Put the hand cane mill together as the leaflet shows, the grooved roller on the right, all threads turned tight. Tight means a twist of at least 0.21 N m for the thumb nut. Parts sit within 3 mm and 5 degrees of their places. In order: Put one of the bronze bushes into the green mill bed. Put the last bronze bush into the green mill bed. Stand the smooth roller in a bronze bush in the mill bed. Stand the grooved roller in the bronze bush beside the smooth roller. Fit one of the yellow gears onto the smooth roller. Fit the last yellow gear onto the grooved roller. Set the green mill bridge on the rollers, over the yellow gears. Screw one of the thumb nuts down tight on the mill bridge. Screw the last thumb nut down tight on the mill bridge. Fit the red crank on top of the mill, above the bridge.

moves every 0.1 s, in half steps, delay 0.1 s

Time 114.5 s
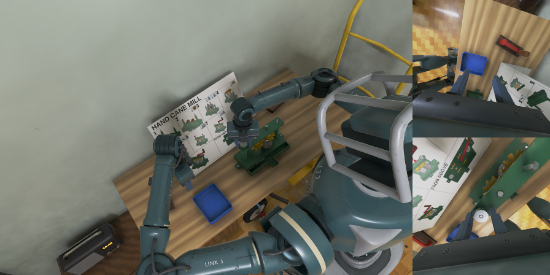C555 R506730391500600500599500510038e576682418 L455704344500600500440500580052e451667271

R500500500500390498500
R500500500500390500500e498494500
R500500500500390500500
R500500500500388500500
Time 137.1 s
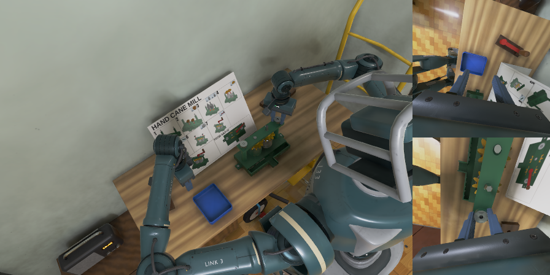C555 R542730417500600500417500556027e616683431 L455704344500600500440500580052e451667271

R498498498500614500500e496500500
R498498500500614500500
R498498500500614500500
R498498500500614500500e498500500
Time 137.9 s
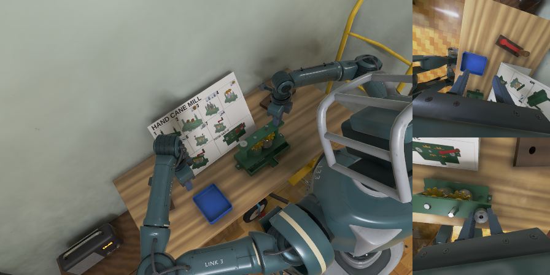C555 R542730417500600500564500577027e616684431 L455704344500600500440500580052e451667271

R498498500500614500500
R498498502502614500500e500500500 L500500500
R500498502502614500500
R500498502502614500500
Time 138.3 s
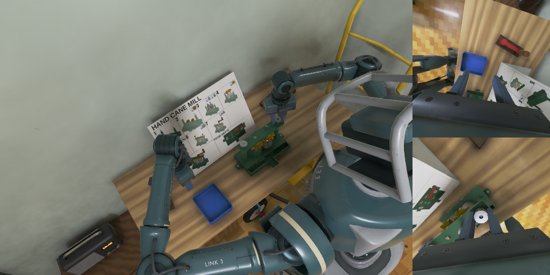C555 R542730417500600500600500505027e615684431 L455704344500600500440500580052e451667271

R500498502500614500500e498500500
R500498500500614500500
R500498500502614500500
R500498500500588500500
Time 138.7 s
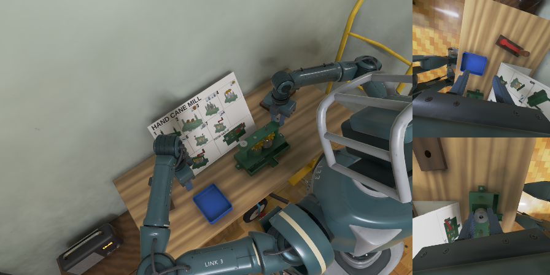C555 R542730417500600500571500429027e615685431 L455704344500600500440500580052e451667271

R500498500500544500500
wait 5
R500496500
hold
hold
R500496500500500500511
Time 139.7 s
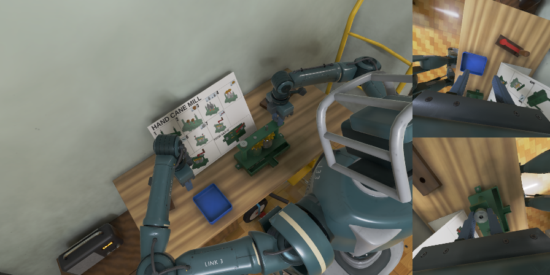C555 R542730417500600500547500412027e615686431 L455704344500600500440500580052e451667271

hold
hold
hold
R502502500500476498500
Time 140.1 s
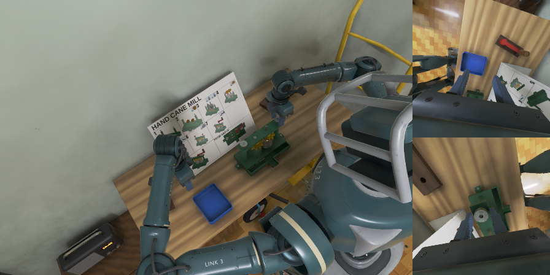C555 R542729417500600500547500412038e615685431 L455704344500600500440500580052e451667271

R502502500500432498500e498492500
R500500500500398500500
R500500500500388500500
R500502500500386500500
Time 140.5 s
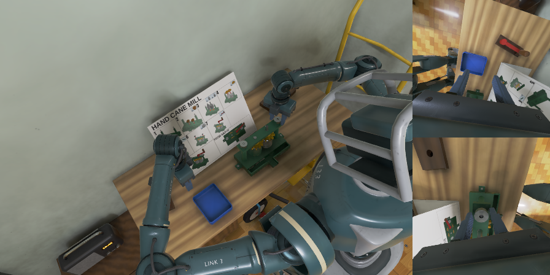C555 R542729417500600500585500447038e615684431 L455704344500600500440500580052e451666271

R500500500500386500500
R500500500498386500500e504490502
R500500500498388500500
R500498500500388500500
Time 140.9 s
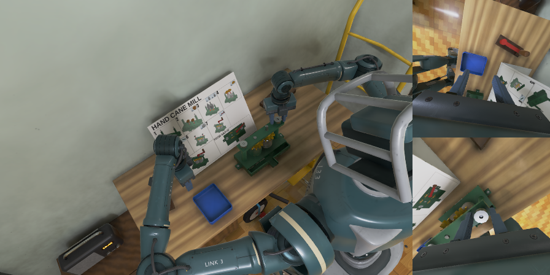C555 R542730417500600500596500528038e615684431 L455705344500600500440500580052e451667271

R500498500500386500500
R500502500500386500500
R500502500500386500500
R500500500500386500500e500494500
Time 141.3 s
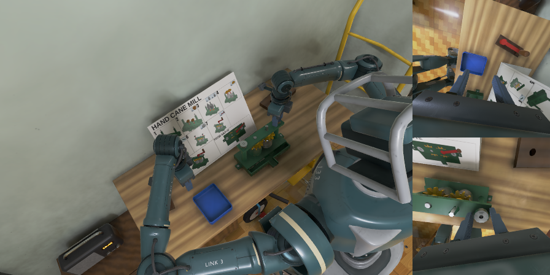C555 R542730417500600500545500589038e616684431 L455704344500600500440500580052e451667271

R500498500500386500500
R500500500500386500500
R500502500500386500500
R500500500500388500500
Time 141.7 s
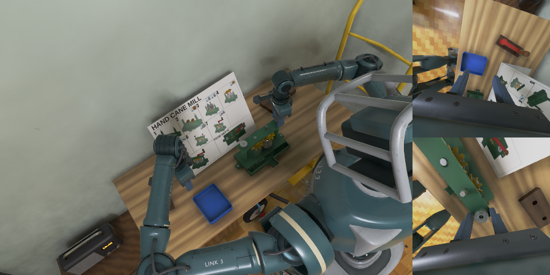C555 R542730417500600500464500593038e616683431 L455704344500600500440500580052e451667271

R500500500500388500500e498494500
R500500500500386500500
R500500500500386500500
R500500500500386500500
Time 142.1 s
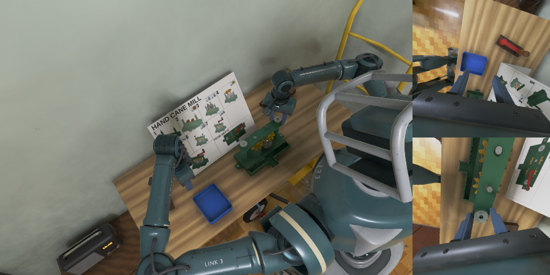C555 R542730417500600500407500536038e616682431 L455704344500600500440500580052e451666271

R500498500500386500500e500496500
R500500500500386500500
R500500500500386500500
R500500500500388500500
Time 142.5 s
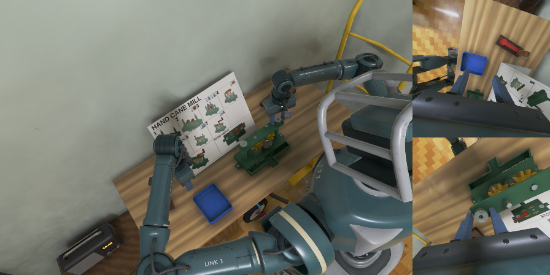C555 R542729417500600500411500455038e616682431 L455704344500600500440500580052e451666271

R500500500500388500500e498494500
R500500500500386500500
R500500500500386500500
R500500500500412500500
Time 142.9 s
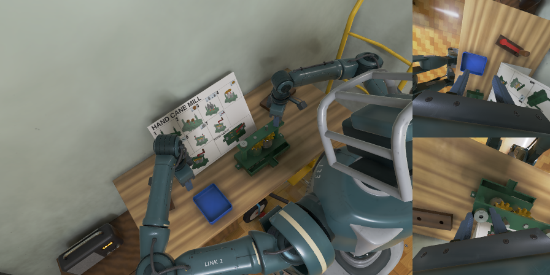C555 R542729417500600500473500404038e615681431 L455704344500600500440500580052e451666271

R500500500500456500500
hold
R500500500498498500500
hold
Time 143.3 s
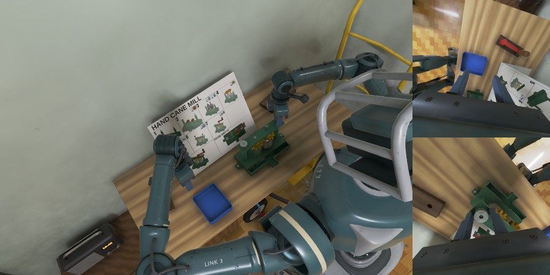C555 R542729417500600500502500400038e616682431 L455704344500600500440500580052e451666271

hold
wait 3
R500502500
hold
hold
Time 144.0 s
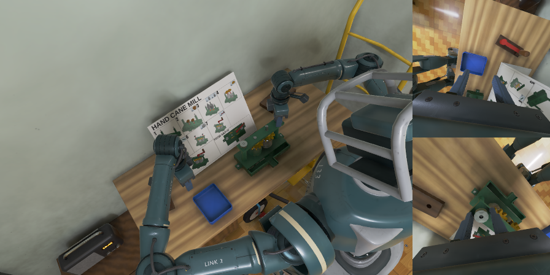C555 R542730417500600500503500400038e616682431 L455704344500600500440500580052e451666271

hold
R500500500500500500462
hold
hold
hold
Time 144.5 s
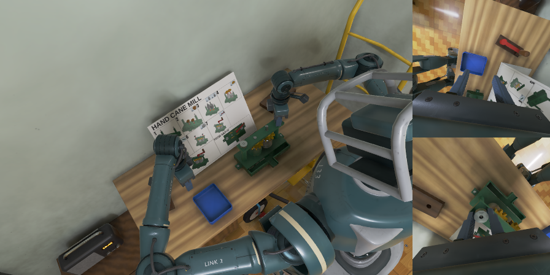C555 R542730417500600500503500400029e616682431 L455704344500600500440500580052e451666271

R500500500502526500500
R500500500502570500500
R500500500500602500500
R500500500500612500500
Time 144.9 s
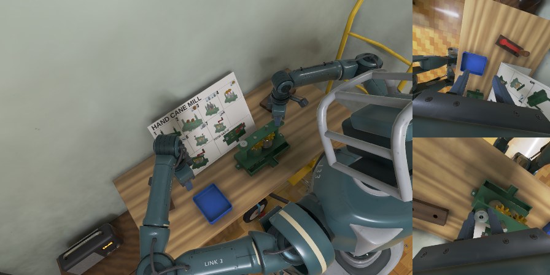C555 R542730417500600500470500405029e616682431 L455704344500600500440500580052e451666271

R500500500500612500500e500498500
R500500500502614500500
R500500500502614500500
R500500500500614500500
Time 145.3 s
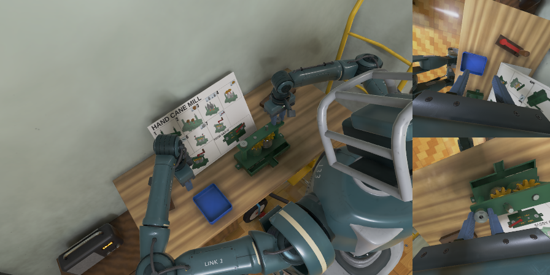C555 R542730417500600500409500458029e616683431 L455704344500600500440500580052e451666271

R500500500500614500500
R500500500500614500500e498500500
R500500500500614500500
R500500500500614500500
